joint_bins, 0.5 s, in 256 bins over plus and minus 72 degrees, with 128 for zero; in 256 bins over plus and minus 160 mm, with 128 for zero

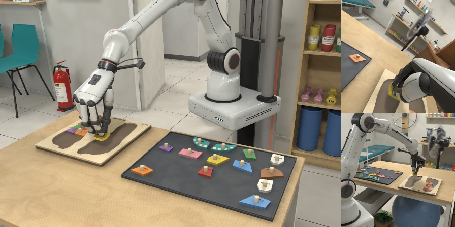R joints -4 20 98 13 32 -40, 720 100 80, 1 0 -100, 94 33 1, 1, tips 21 55 177, 34 78 178, 9 76 178, -14 57 88, -30 56 79. Torso joints 348. Camera 1140 1083 588, -53 -74 -40, -80 60 -4

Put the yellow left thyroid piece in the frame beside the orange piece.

144 141 111 138 139 101 0 128 128 128 128 128 128 128 128 128 128 128 128 128 128 128 128
